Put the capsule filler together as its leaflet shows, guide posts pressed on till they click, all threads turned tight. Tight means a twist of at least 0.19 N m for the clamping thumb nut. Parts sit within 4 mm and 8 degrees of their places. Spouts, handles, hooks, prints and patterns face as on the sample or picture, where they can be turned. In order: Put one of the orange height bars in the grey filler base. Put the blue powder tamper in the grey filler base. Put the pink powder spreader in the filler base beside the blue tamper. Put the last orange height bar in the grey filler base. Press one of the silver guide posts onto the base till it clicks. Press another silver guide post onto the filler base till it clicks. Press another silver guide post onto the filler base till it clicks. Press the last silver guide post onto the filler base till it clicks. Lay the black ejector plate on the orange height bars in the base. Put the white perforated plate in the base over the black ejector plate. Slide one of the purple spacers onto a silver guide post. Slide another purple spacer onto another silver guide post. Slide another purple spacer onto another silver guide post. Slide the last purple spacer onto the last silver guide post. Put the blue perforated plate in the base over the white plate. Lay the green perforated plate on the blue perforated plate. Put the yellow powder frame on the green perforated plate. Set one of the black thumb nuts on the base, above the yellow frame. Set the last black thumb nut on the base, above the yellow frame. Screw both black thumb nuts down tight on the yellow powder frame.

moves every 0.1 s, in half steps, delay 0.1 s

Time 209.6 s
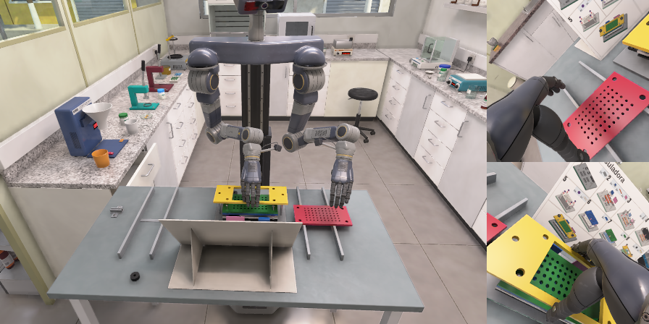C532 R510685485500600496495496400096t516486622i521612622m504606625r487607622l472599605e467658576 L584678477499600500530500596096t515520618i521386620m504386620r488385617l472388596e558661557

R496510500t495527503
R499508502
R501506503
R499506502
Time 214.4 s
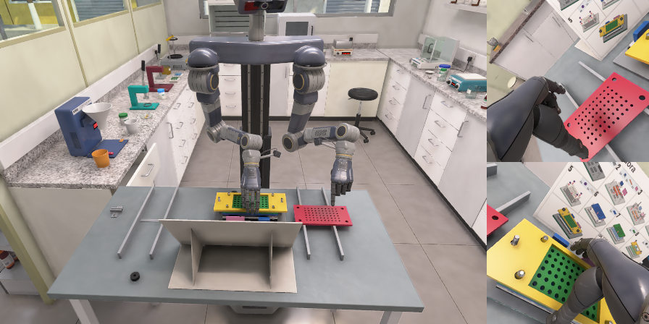C532 R509689485500600497495497400096t515479618i521614619m504615621r487615617l472612597e467657577 L583677478499600500530500595071t515512623i515396624m506456575r490460570l479462562e557661558

R454462492 L443486528500508500500r500499497
R425470483501500498500 L422502537500510500500t500495502i500506502r500500498
R408482479 L412508542500510500500t500496501i500504501r500500499
R398494477500500500500 L411508544500512500500t500494500i500506500
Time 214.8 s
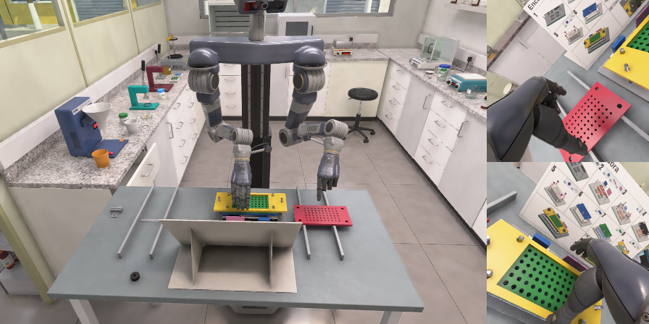C532 R495683481501600498495498400096t515479618i521614619m504615621r487615617l472612597e468657578 L568676484499600501536500593064t515507624i515401626m506456574r490460567l479461559e553658571

R398500475 L414508543498512499500t500494501i500505501m500500499r500500499
R399500474 L415510541500512500500t500485502i500514502m500500497r500500497l500500498
R399500474 L413510540500512500500t500498500i500502500m500501500r500500499l500500501
R396500475 L413510540500512500500t500492500i500508500m500500499r500500499l500500499e500458564
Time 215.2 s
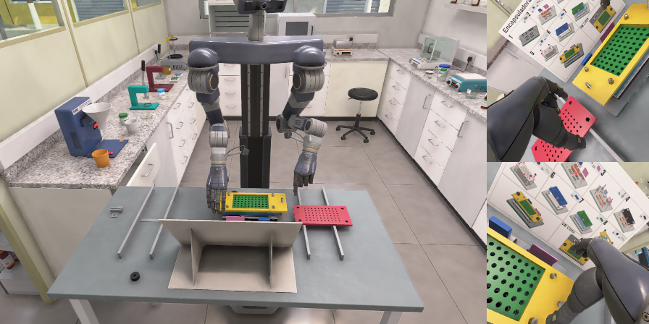C532 R472683475501600498495498400096t515479618i521614619m504615621r487615617l472612597e470657576 L549679493500600500545500589047t515496626i515411627m506456573r490460565l479461558e552649588

R398500475502500501500 L415510541500510500500t500505498i500494498m500500502r500500502l500500501
R398500475 L415510541500510500500t500500499i500500499r500500501
R399500474 L413510540499512502500t500500499i500500499
R400500472 L413510540499512502500t500496500i500504500
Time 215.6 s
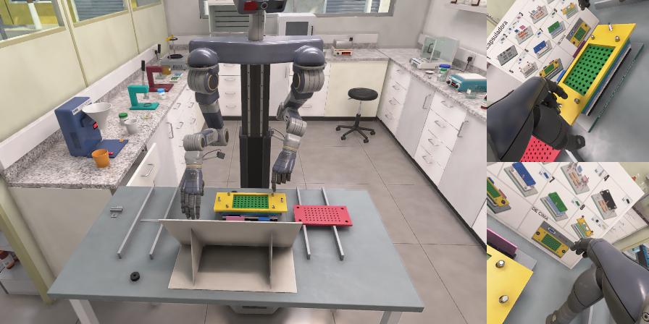C532 R450683469501600499496499400096t515479618i521614619m504615621r487615617l472612597e467661565 L529681502500600500552500585049t515497624i515410625m506456574r490460566l478461559e553641598

R404504467 L415510541500512500500t500495500i500505500e499474527
R406508459501500503500 L415510541500512500500t500495500i500505500e492476523
R410512448 L415510541500512500500t500496500i500504500e489480517
R418516440 L415512541500512500500t500496500i500505500
